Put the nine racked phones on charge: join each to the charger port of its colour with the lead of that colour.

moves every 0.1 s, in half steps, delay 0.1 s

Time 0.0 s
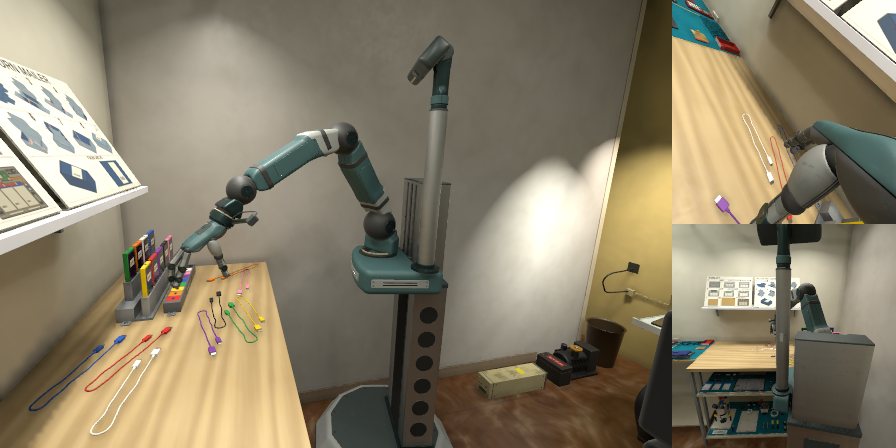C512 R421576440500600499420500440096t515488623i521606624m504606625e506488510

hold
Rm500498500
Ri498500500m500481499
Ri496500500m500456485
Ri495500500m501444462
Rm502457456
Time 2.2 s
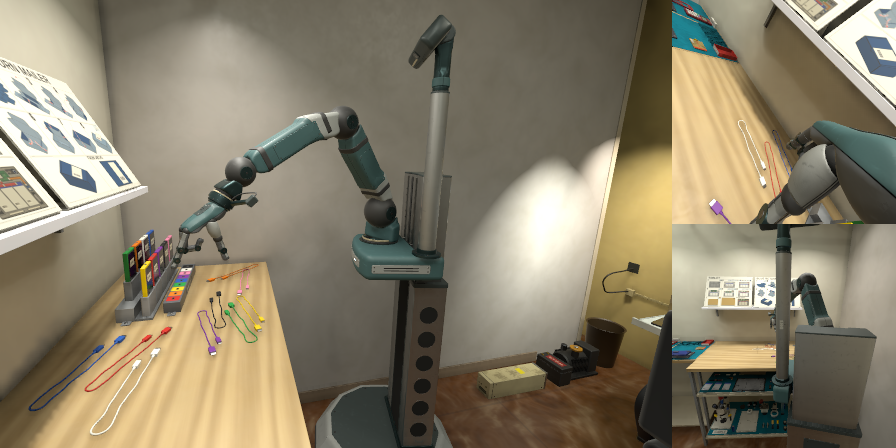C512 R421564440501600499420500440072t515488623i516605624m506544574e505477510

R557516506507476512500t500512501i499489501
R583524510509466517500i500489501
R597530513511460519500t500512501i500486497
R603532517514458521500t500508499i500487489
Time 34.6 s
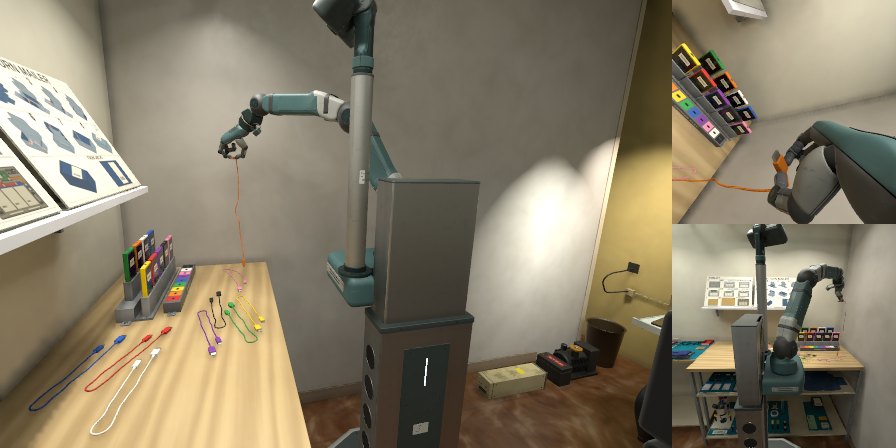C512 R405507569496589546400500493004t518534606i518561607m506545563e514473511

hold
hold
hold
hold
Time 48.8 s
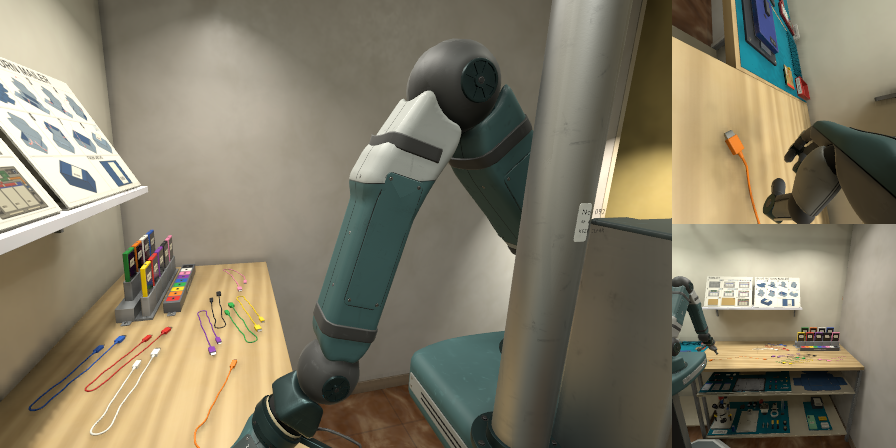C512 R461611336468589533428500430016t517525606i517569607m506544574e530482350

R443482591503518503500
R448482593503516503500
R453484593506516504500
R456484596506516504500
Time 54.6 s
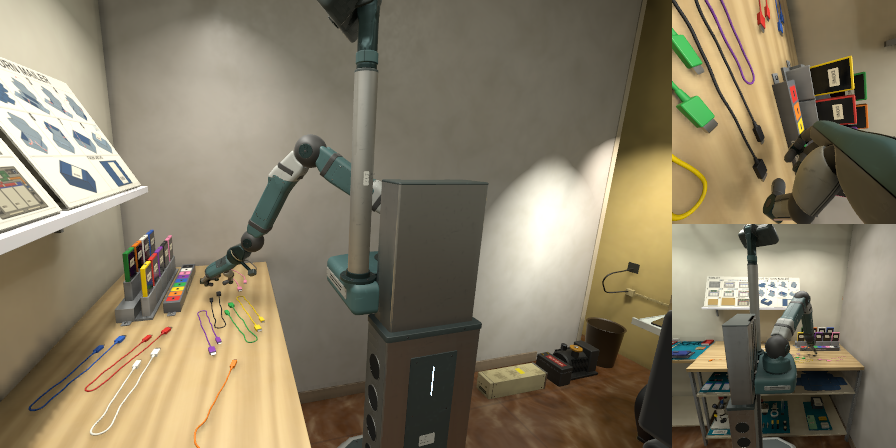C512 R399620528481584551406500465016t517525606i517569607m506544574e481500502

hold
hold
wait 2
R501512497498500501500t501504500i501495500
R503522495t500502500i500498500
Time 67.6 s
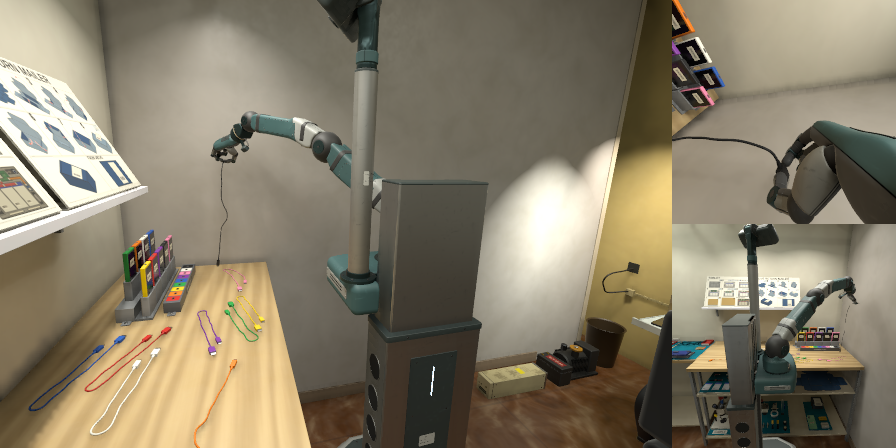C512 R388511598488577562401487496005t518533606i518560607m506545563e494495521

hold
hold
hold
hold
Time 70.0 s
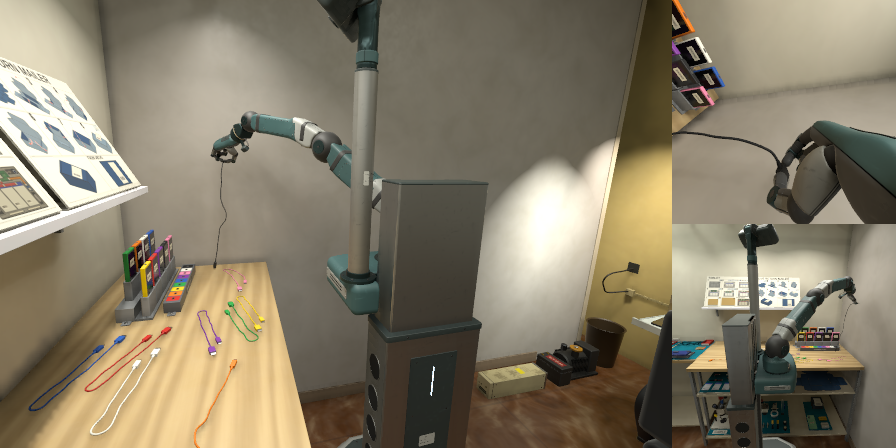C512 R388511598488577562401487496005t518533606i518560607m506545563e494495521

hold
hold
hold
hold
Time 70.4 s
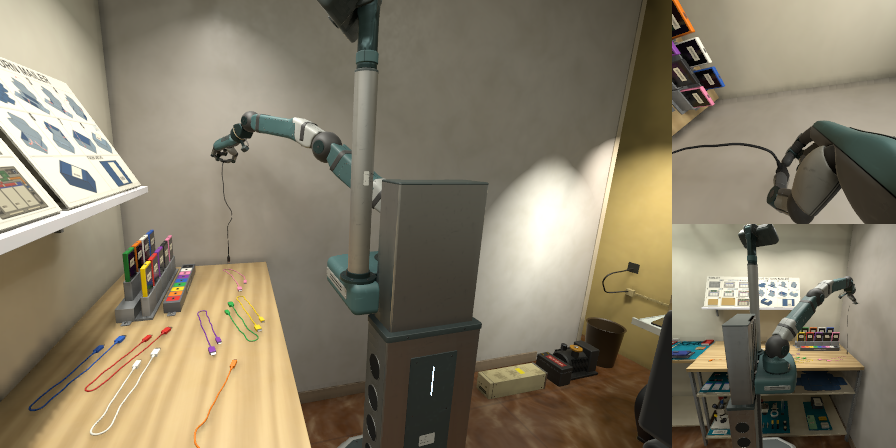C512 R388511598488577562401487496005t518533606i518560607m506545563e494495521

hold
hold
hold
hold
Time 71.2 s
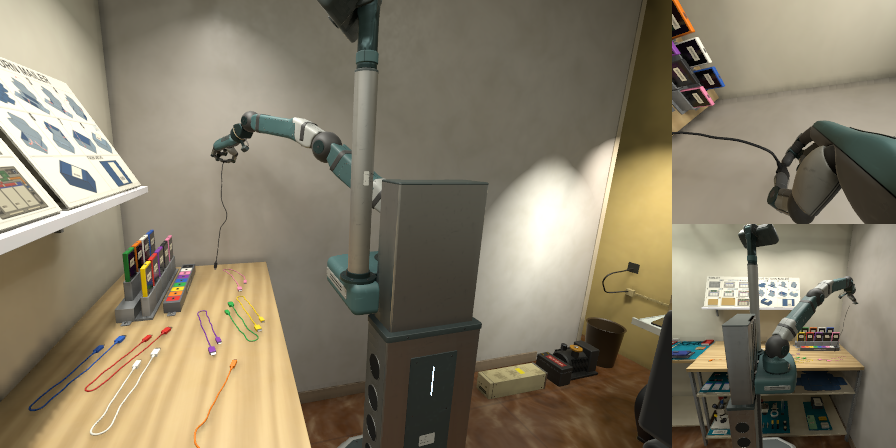C512 R388511597488577562401487496005t517533606i518560607m506545563e494495521

hold
hold
hold
hold
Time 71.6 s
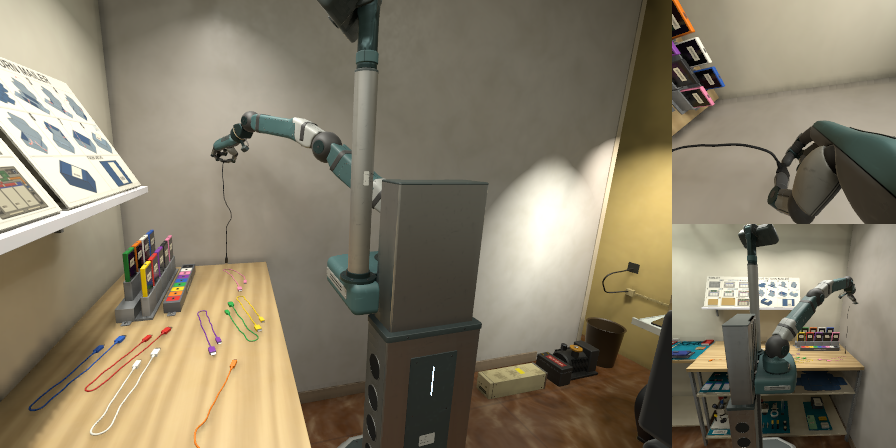C512 R388511598488577562401487496005t517533606i518560607m506545563e494495521

hold
hold
hold
R483502487499498504500
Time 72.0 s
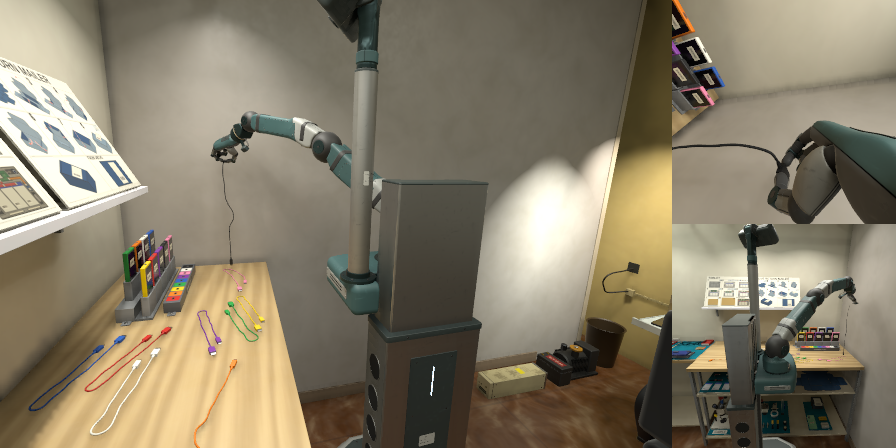C512 R388511598488577562401487496005t517533606i518560607m506545563e494495521

R464504474498498507500t500505498i501494497
R458510461497496505500
R461518454497494503500
R478526442495494497500i501494496
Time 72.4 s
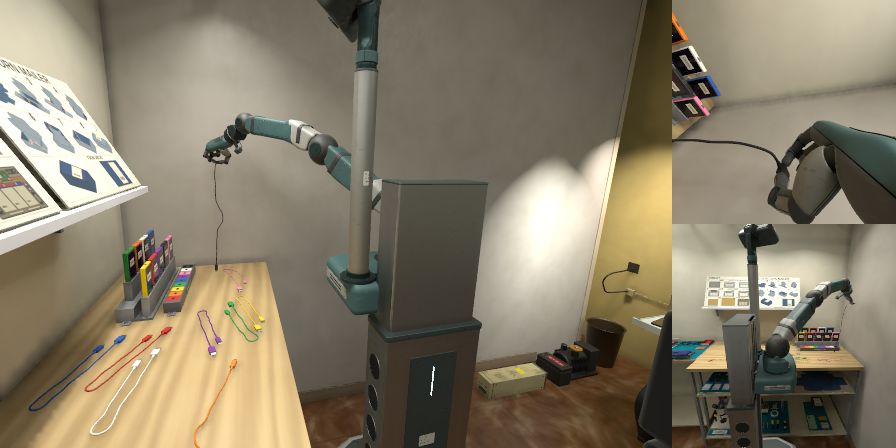C512 R380513590483578560402484493005t517533606i518560607m506545563e491497519

R492534433493492492500
R501544422492490488500t500506498i501493496
R505554414490490484500
R506560410487492485500t501508497i502492496
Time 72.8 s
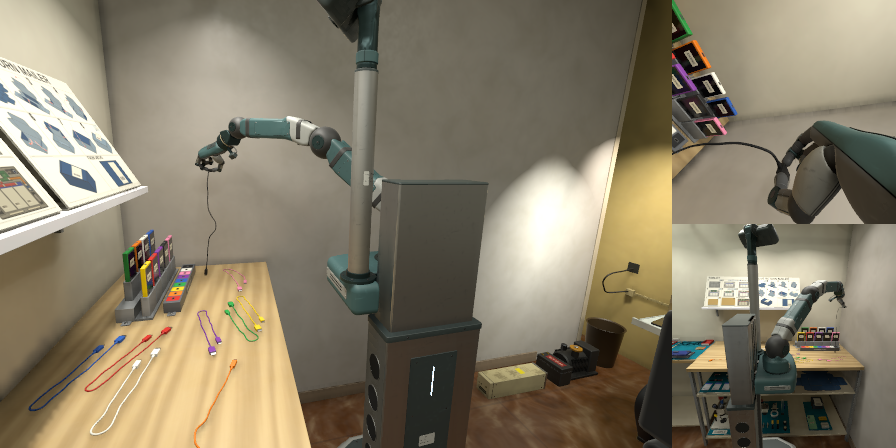C512 R379521576485582556401490488005t517533606i518560607m506545563e493492514

R504566412486496490500t501509496i502490495
R502572419484500497500t501511495i502489494
R500578424484504501500t501512494i502488493
R497582429481508506500t502513494i503487492
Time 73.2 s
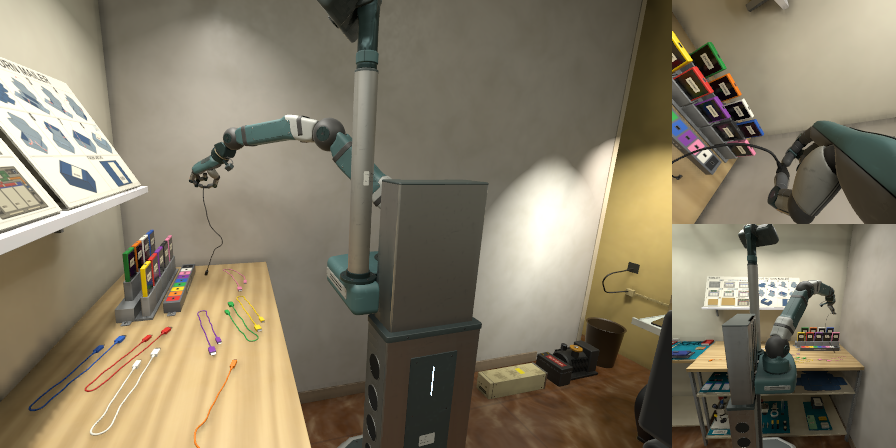C512 R380539556488588545401493488005t517533606i518560607m506545563e496485505

R497586434479512511500t502513493
R496590438474518517500t502514493i501486491
R494590445471522520500i495488492
R492586458467526522500
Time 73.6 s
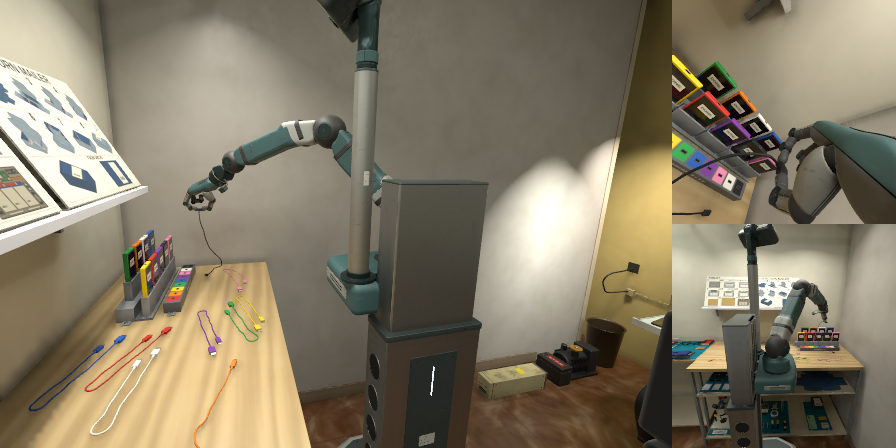C512 R379556544483593533402482500004t516533606i521559607m506545563e496484503

R492578469465528520500
R494562481470524518500
R496546489475520515500
R497532492480514511500t501513493i502488493
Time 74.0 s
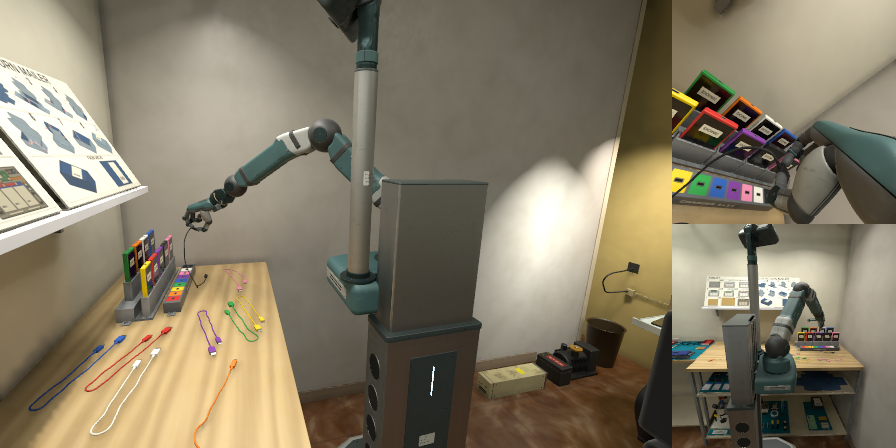C512 R378571538474595514407471524005t518533607i518560607m506545563e493487502

R496524495486512509500t501509496i502491495
R495526497484512510500t501507497i502493496
R492532503481516513500i501493496
R488540508474522517500
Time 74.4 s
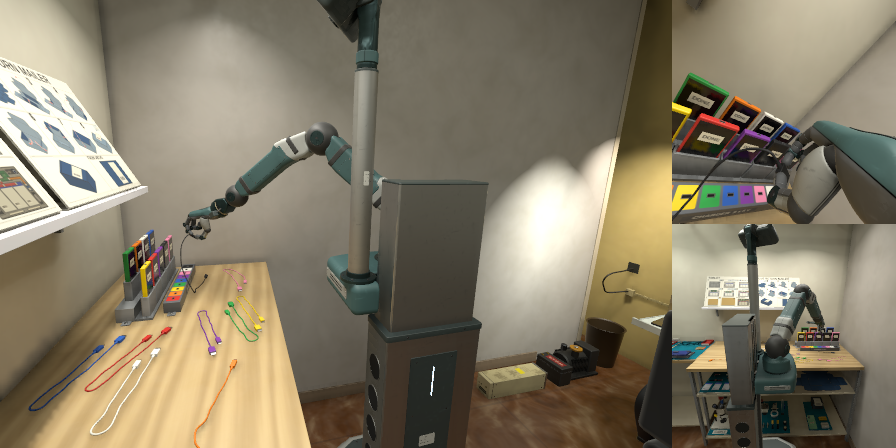C512 R376578537467594504414468539005t518533607i519559607m506545563e490490503

R484546514468526519500
R477546527463530523500
R473544539462532525500t500508496
R466540556462532525500t501509495i502491495
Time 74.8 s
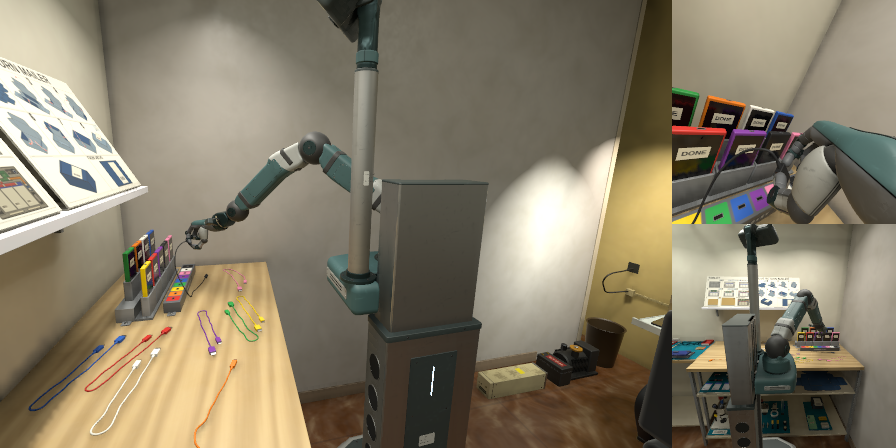C512 R371587540453588490428468561005t518533607i518559607m506545563e485496506

R462534570462534525500t501511495i502490495
R461532578461534528500t501512494i502489494
R462530582461532528500t501514493i502488493
R463530586463532527500t501515492i503486492
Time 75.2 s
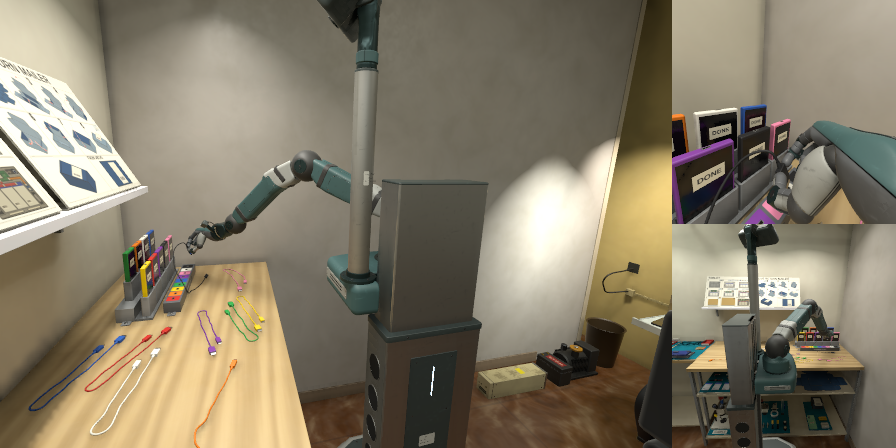C512 R362594554434573480451479585005t518533607i518559607m506545563e479510513

R465530585463530529500
R472530579469526527500
R476530567473520522500
R482538546482514515500
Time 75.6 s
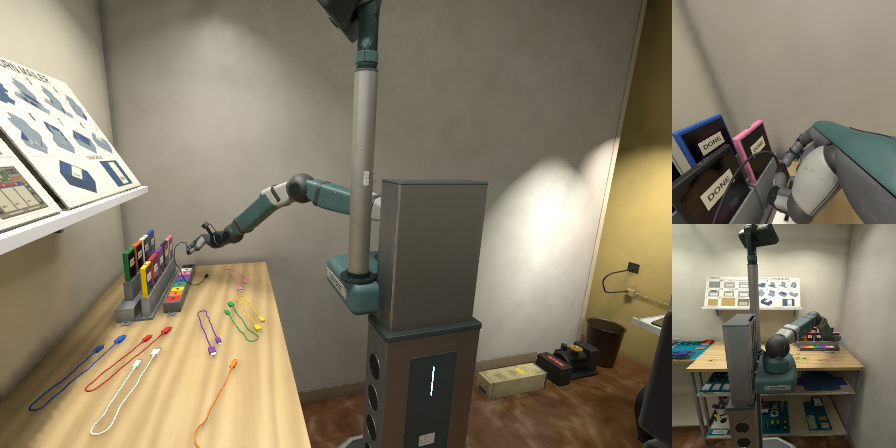C512 R353600572417551479474497597005t518533607i518559608m506545563e474532521

R487544525491508509500
R491544511
R493536504t501511495i502490494
R496522501500500500500t500507497i501493496
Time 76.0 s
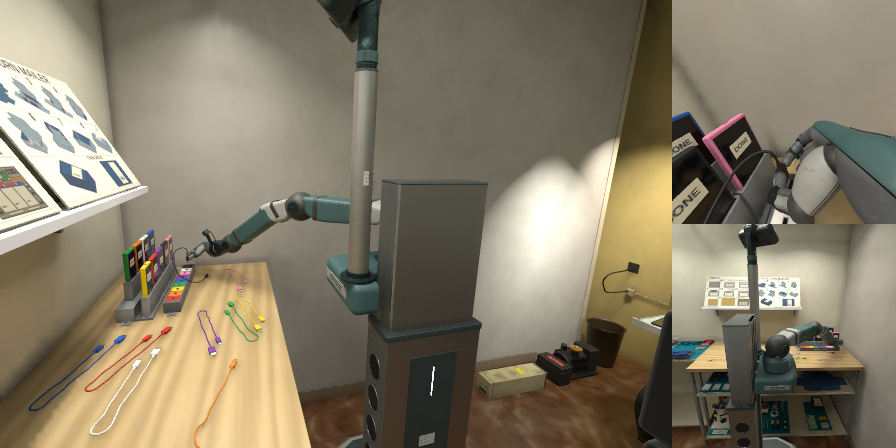C512 R351609575414547480477500597005t518533607i518559608m506545563e473546523

hold
hold
hold
hold
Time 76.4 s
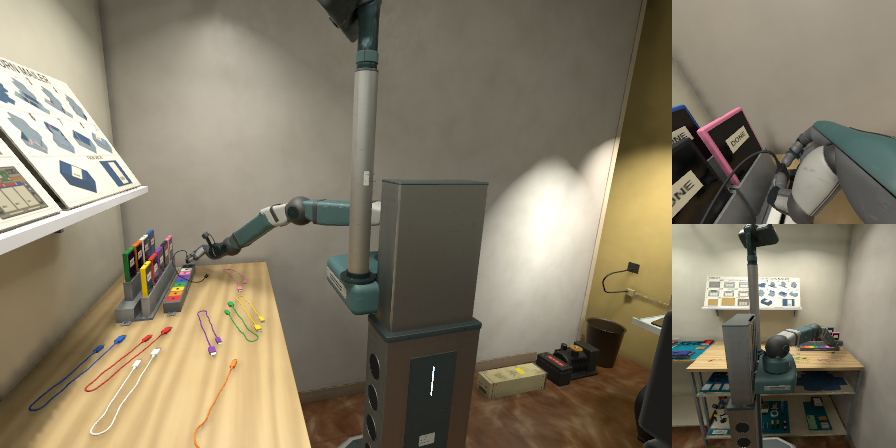C512 R351610575414547480477500597005t517533607i518559608m506545563e473547523

hold
hold
hold
hold
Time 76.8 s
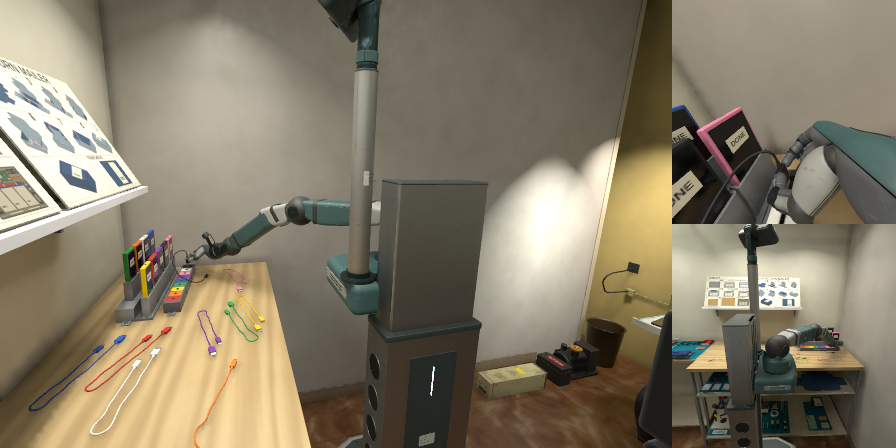C512 R351610575414547480477500597005t517533607i518559608m506545563e473547523

hold
R503502503504500505500
R504504505508500510500
R503510503505500509500
R501512502
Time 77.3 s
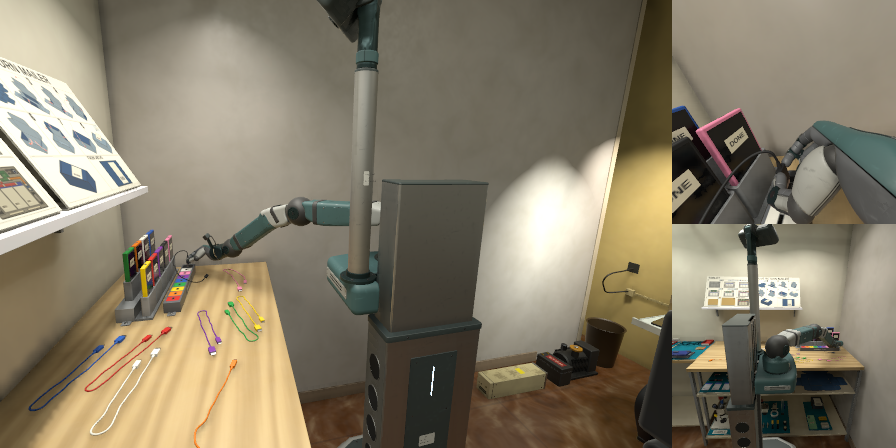C512 R351611576412544481477497597005t517533607i518559608m506545563e473548523

R500512500
R500512500
R500516500t500508496
R499518498t500509495i502491495
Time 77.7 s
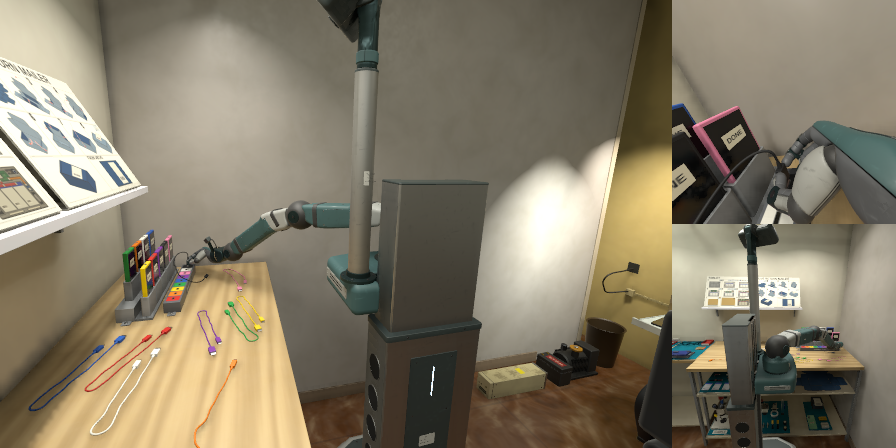C512 R351613576411543482477495597005t518533607i518559607m506545563e473551523

R501514497t500511495i502490495
R504508499t500512495i502489494
R503506501t500513494i502487493
R499506503t501515493i503486492
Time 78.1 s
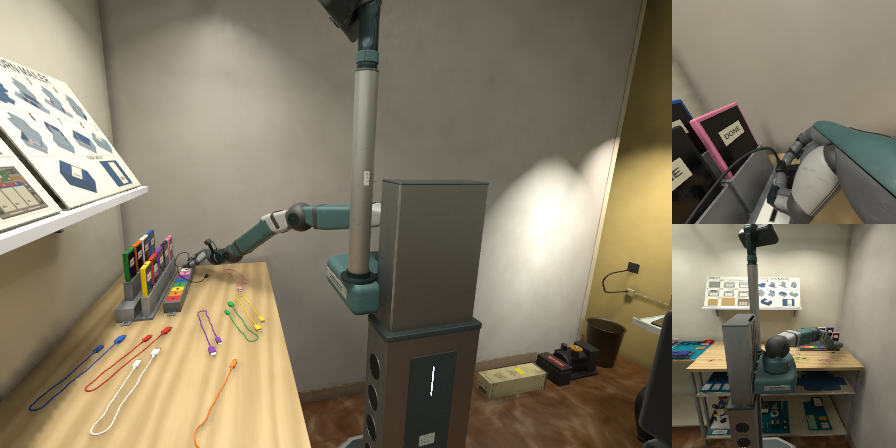C512 R351614576411543482477495597005t518533606i518560608m506545563e473552523

R496506501
R495506497
R499506496
R501508497
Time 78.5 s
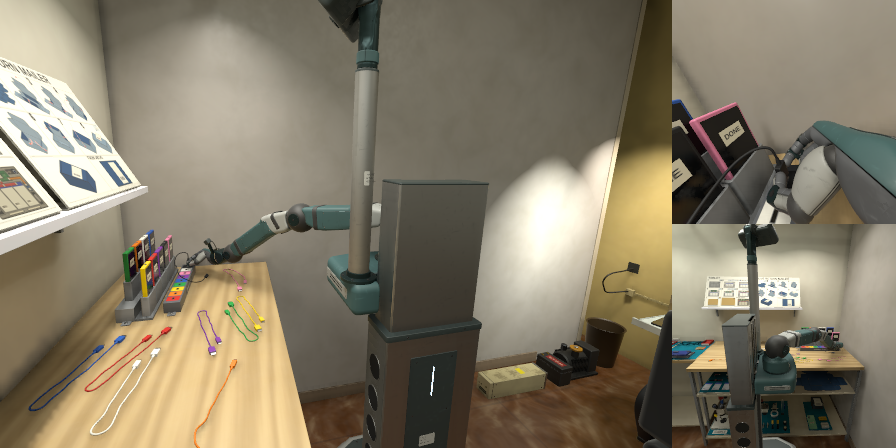C512 R351614576411543481477495597005t518533607i518560608m506545563e473553523

hold
R500506500
R499506498
hold
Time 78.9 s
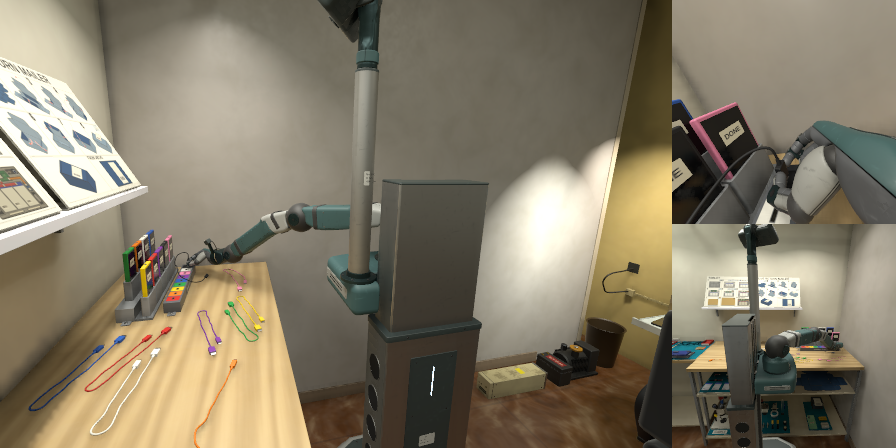C512 R351614576412543482477495597004t518533607i518560608m506545563e473553523

hold
R500504500t501518489i504482488
R500500500t501515492i503486491
Rt500505498i501495498
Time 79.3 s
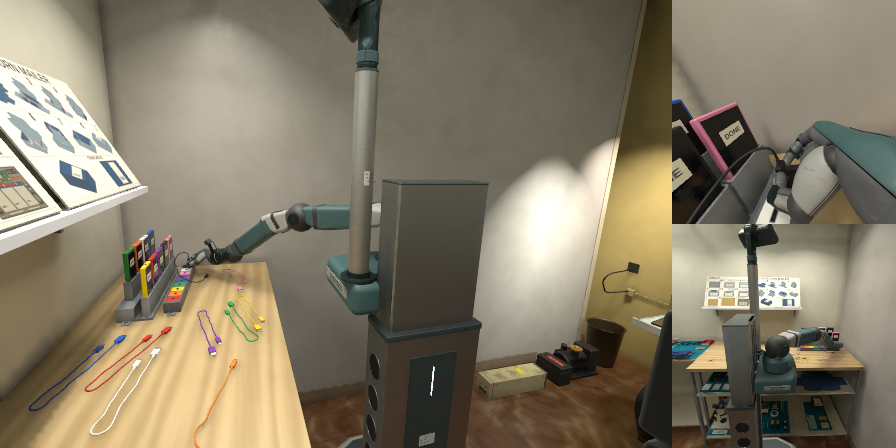C512 R351614576412543482477495597004t518533607i518560608m506545563e473552523

Rt500499500i500501500
Rt500497500i500503500
Rt500496500i500503500
hold
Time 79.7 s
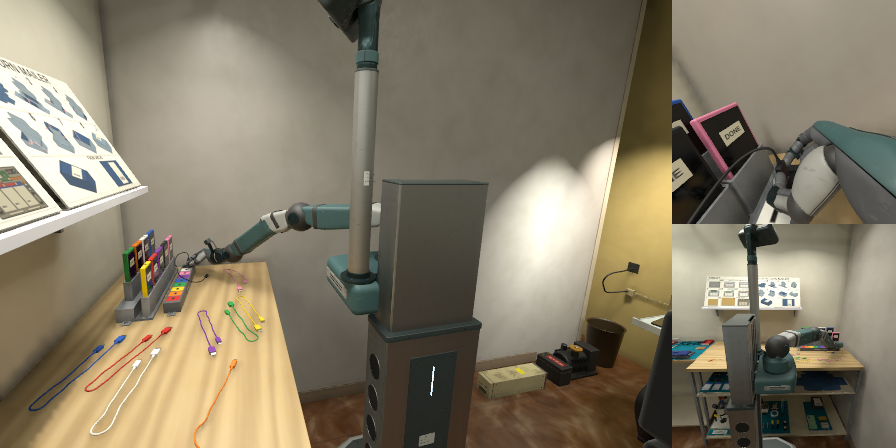C512 R351614576412543481477495597006t518532607i518561608m506545563e473552523

R500496500t500499500i500502500m500499502
R500490500m500498506
R500482500m500498507
R499480498m500499507
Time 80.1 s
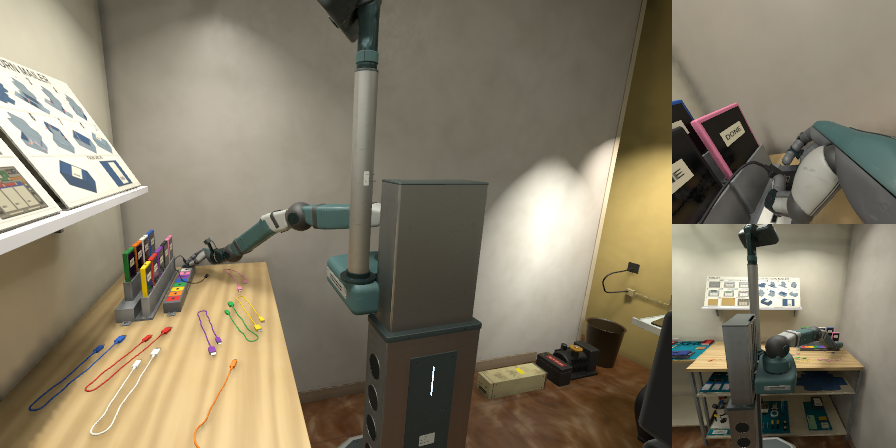C512 R351613576412543481477496597009t518530607i518564608m506544566e473550523

R497480499t499500500m500500506
hold
hold
Rm500500501
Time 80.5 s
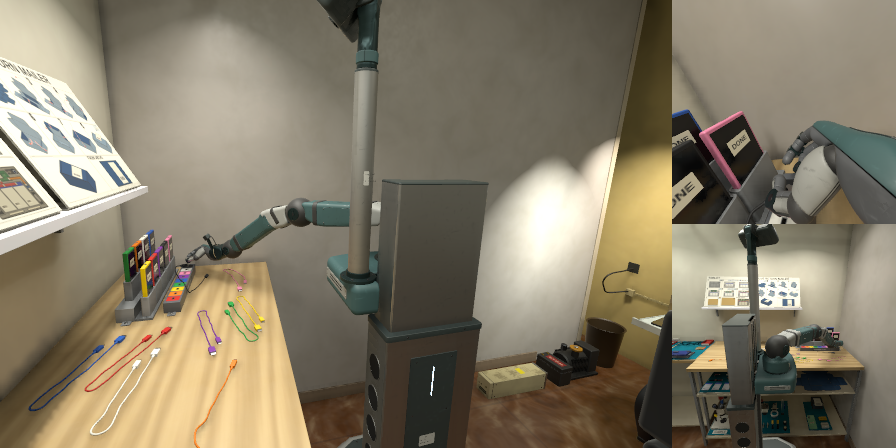C512 R350610576412543481477496597009t518530607i518564608m506543573e473548523

Rt500505500i500495500m500500501
hold
Ri500495500
Rt500502500i500495500
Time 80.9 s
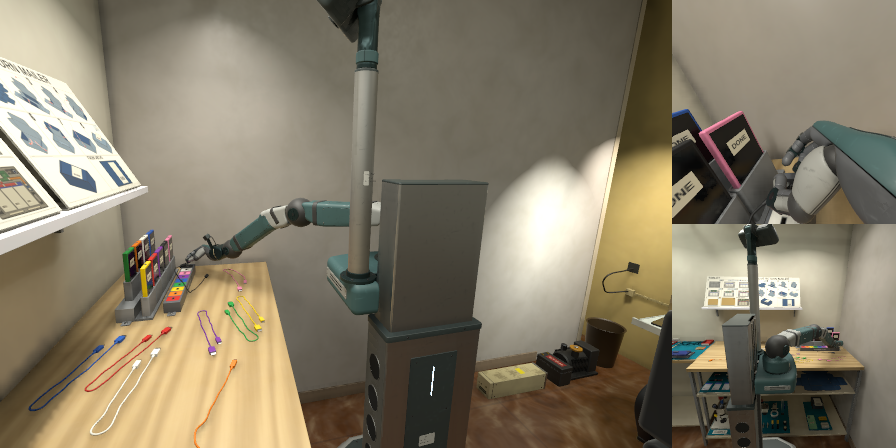C512 R350610576412543481477496597003t517534607i518560608m506543574e473549523

Ri500495500
Rt500497500i501495500
Rt500496500i501495500
Rt500500499i500498499
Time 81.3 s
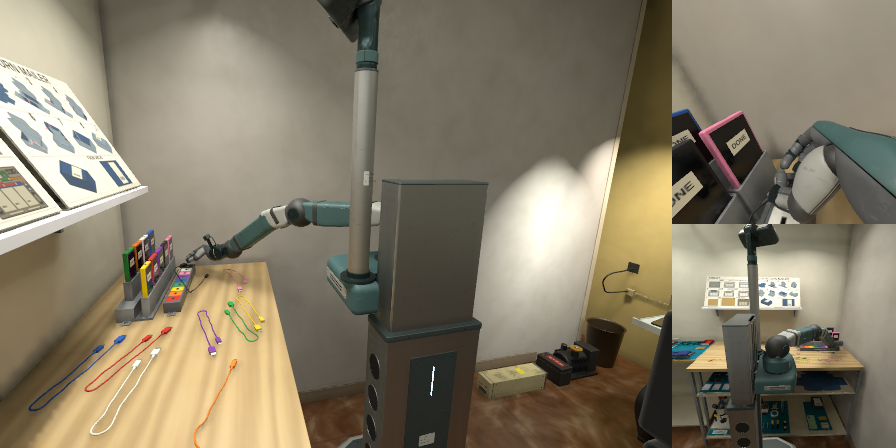C512 R350610576412543481477496597000t517534607i519556608m506543574e473549523

Rt501509496i501494496m500500498
Rt500505500i500498500m500501500
Rt500504501m500500501
Rt500502502
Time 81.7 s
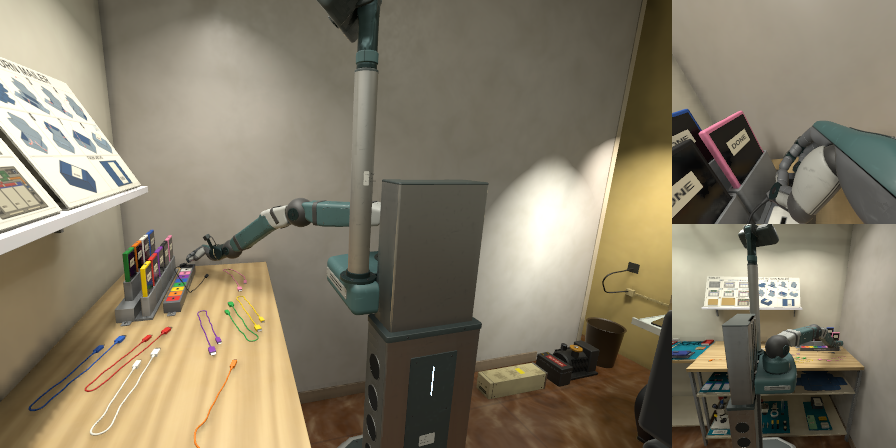C512 R350610576412543481477496597000t518538605i519551606m506543573e473549523

Rt500503500m500500501
Rt500505500
R500506500t500504497i501495497m500500499
R500512500t501506496i502492495m500500497
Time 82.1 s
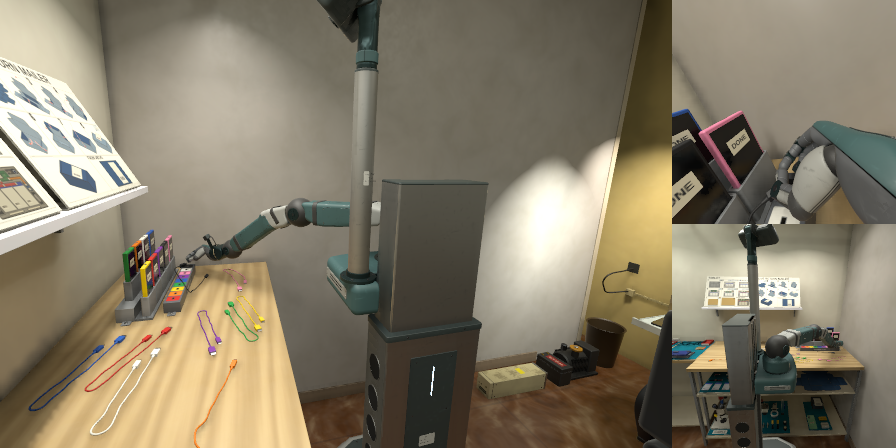C512 R350610576412543481477496597000t517540607i519552608m507543574e473549523

R500518500t501501498i501497498
R500516500m500500497
R502518499t500501499m500500497
R500518500i500499499m500500497
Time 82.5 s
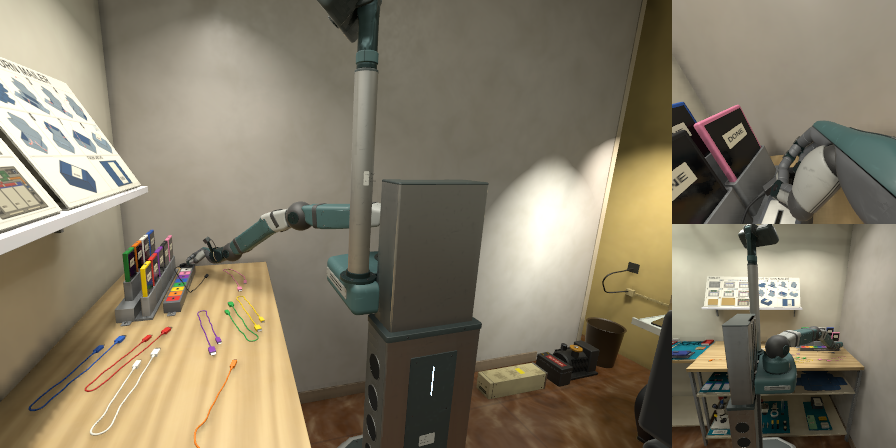C512 R350613576412543481477496597000t518539606i520551607m507543571e473552523

R500514500m500500497
hold
hold
hold
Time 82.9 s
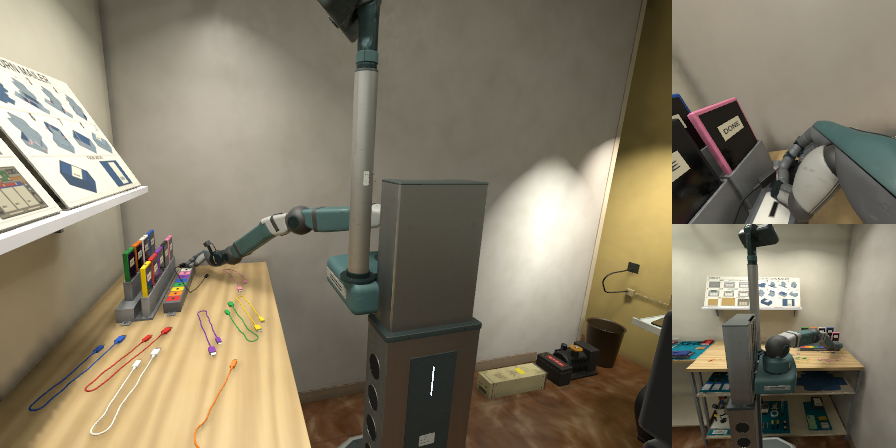C512 R350616576412543481477496597000t517539606i519551607m507543568e473555523

hold
hold
hold
hold
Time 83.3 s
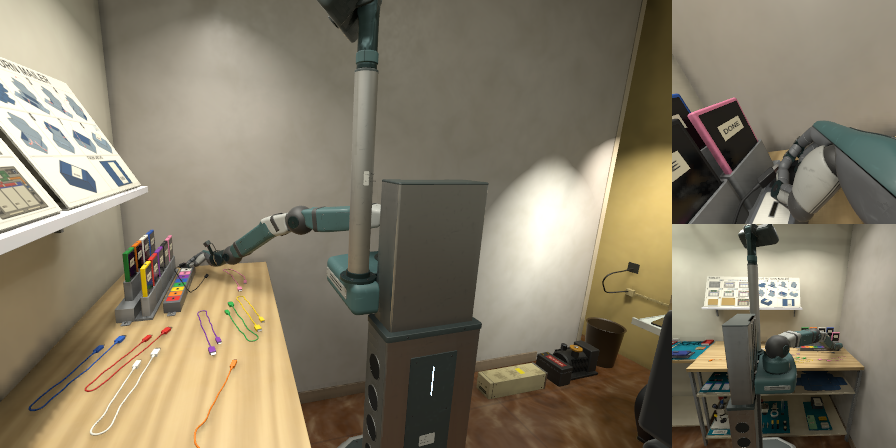C512 R350616576412543481477496597000t517539606i519551607m507543568e473555523

hold
R511490503
R525480506500502500500t500497500i500504500m500500502
R532474508500504500500t500491502i499512501
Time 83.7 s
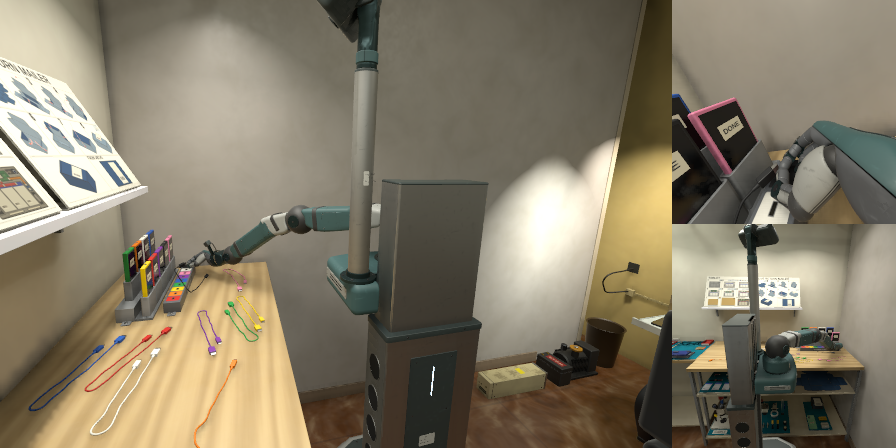C512 R351615576412543481477496597000t517539606i519551607m507543568e473553523

R532476508t500487502i498517501
R530478507500502500500t500488500i498514500m500500505
R527478506500502500500t500493500
R516486503t500497499
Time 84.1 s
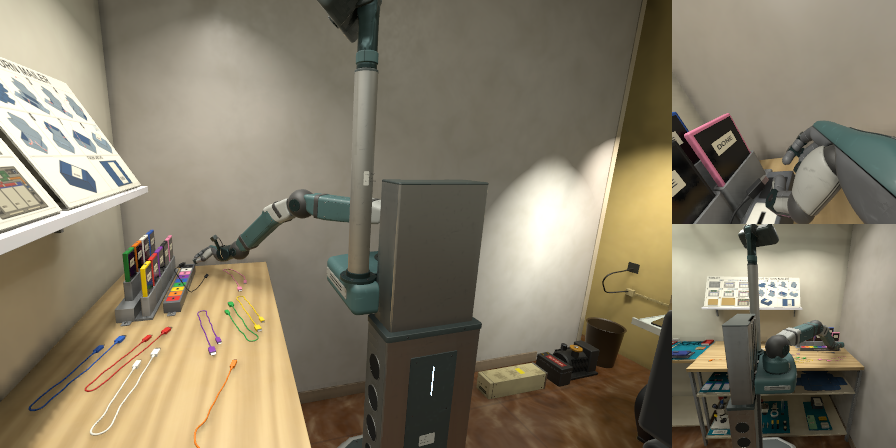C512 R359610578411543484480495598014t517527607i518567608m507543572e475538525

hold
hold
R500500500
hold
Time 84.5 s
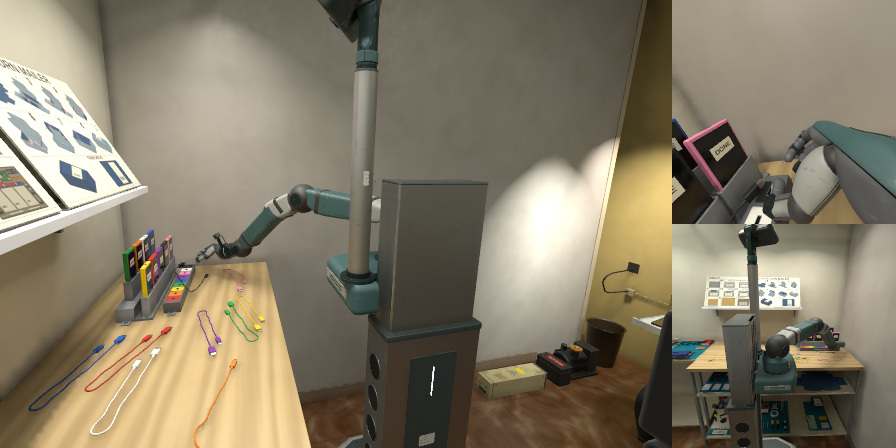C512 R360609578411543484480495598016t517525606i517569607m507543574e475537525

hold
hold
hold
hold
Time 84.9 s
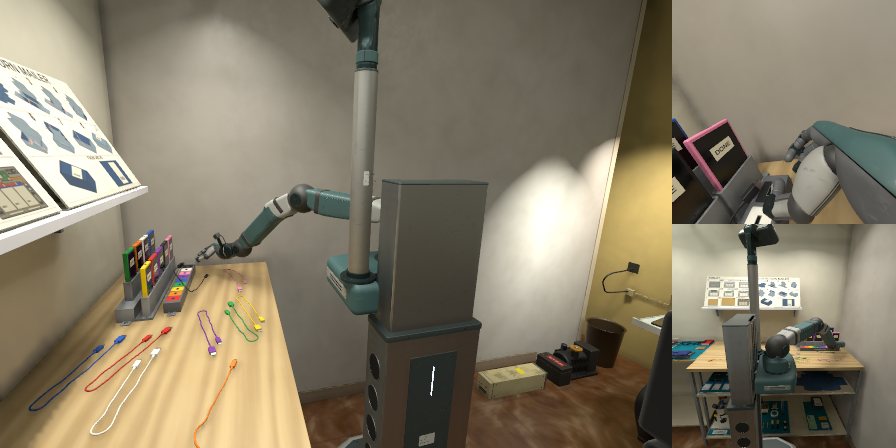C512 R360609578411543484480495598016t517525606i517569607m507543574e475537525

hold
hold
hold
hold
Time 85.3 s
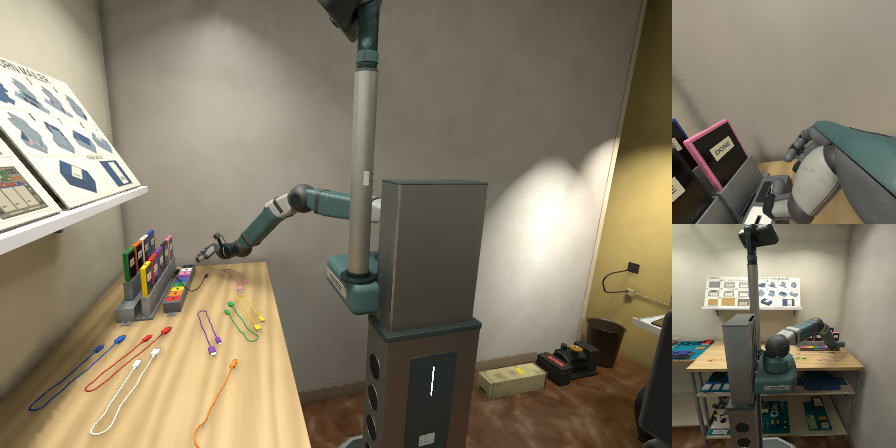C512 R360609578411543484480495598016t517525606i517569607m507543574e475537525

hold
hold
hold
hold
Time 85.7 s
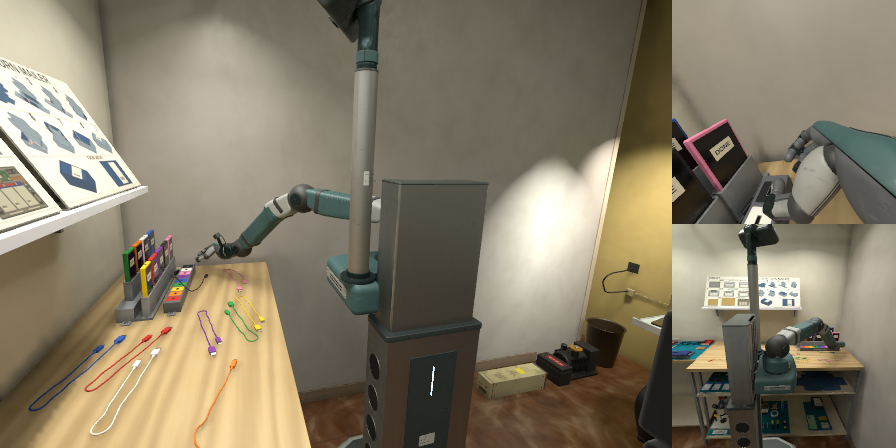C512 R360609578411543484480495598016t517525606i517569607m507543574e475537525

hold
hold
hold
hold
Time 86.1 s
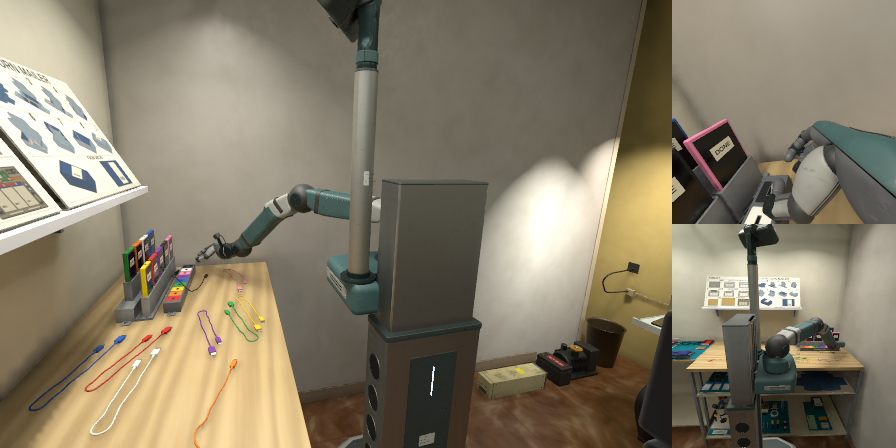C512 R360609578411543484480495598016t517525606i517569607m507543574e475537525

hold
hold
hold
hold
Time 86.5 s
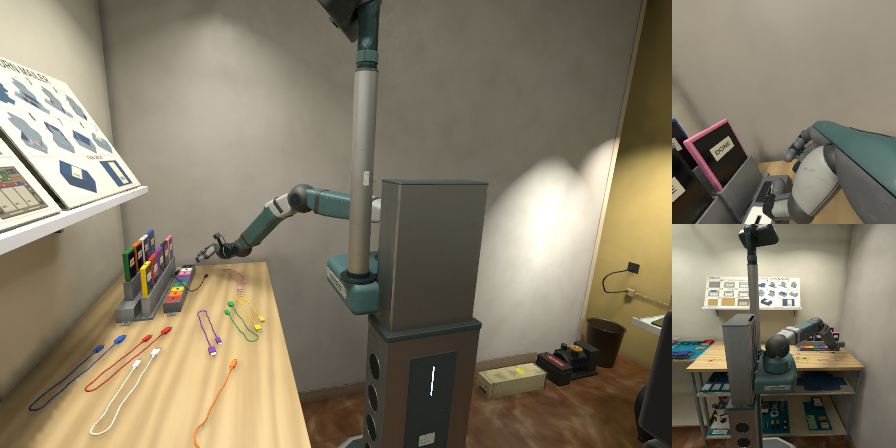C512 R360609578411543484480495598016t517525606i517569607m507543574e475537525

hold
hold
hold
hold
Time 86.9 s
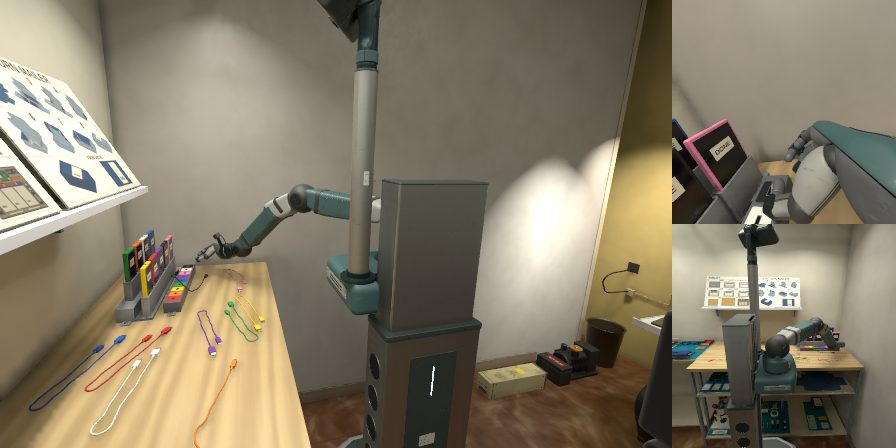C512 R360609578411543484480495598016t517525606i517569607m507543574e475537525

hold
hold
hold
hold
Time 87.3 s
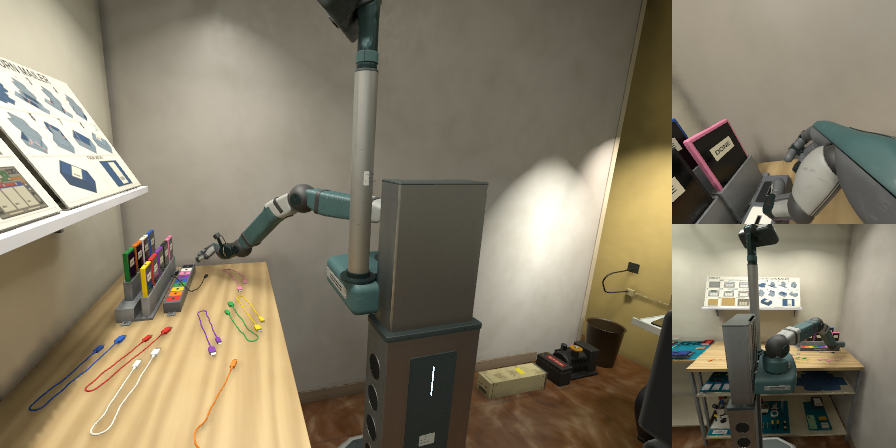C512 R360609578411543484480495598016t517525606i517569607m507543574e475537525

hold
hold
R525484506500502500500t500501500i500499500
R549472509500504500500t500504499i500497499m500500499
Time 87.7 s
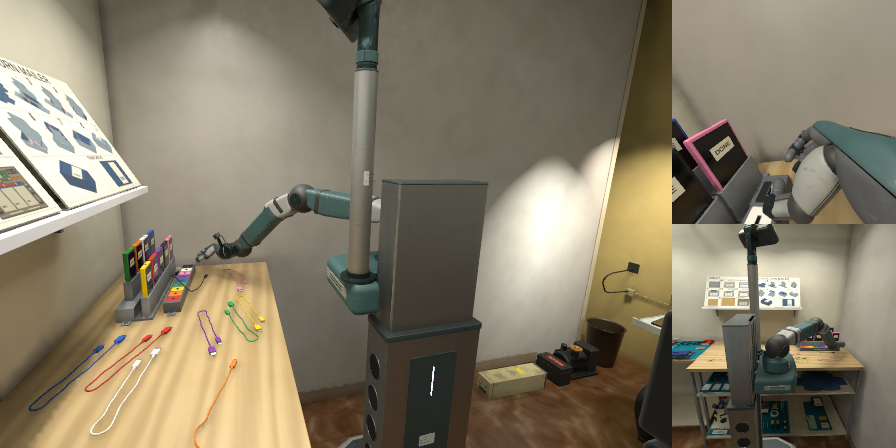C512 R360609578411543484480495598016t517525606i517569607m507543574e475537525

R555468494499502498500t500502500i500498500m499500500
R546478472499500496500t500505499i501496499m500500498
R530490439499494492500t500499501i500501501m500500501
R519500411501488489500
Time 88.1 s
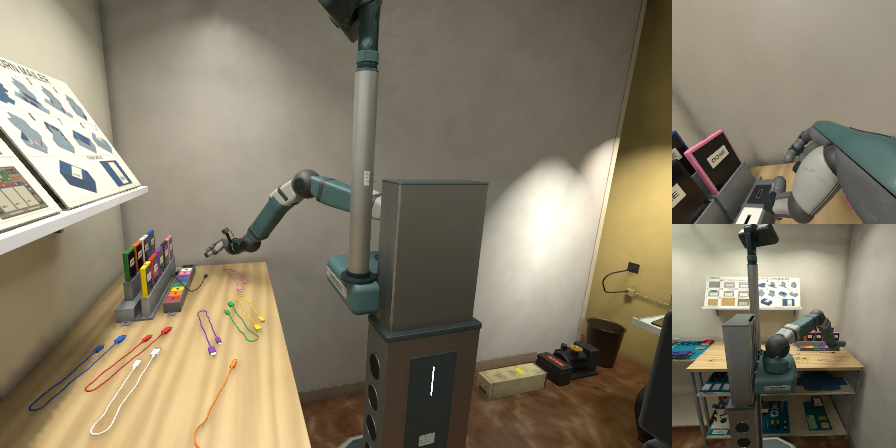C512 R371603575412544485481496598011t517529606i518566607m506543573e479520523

R516502396501486489500
R516504391501484489500
R521506392502484487500
R525506392502482487500
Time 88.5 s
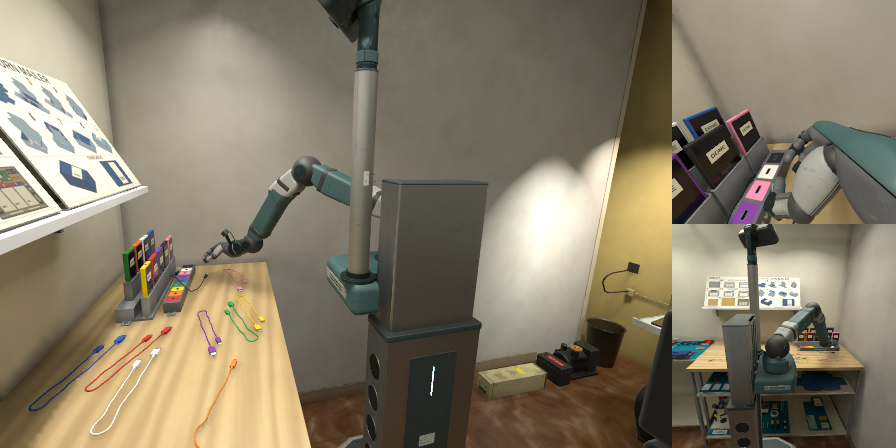C512 R375604556417551477472497596014t517527607i517568608m506543574e479513517

R527506392502482487500
R530506395501484489500
R530508406501484489500
R523510423501486491500
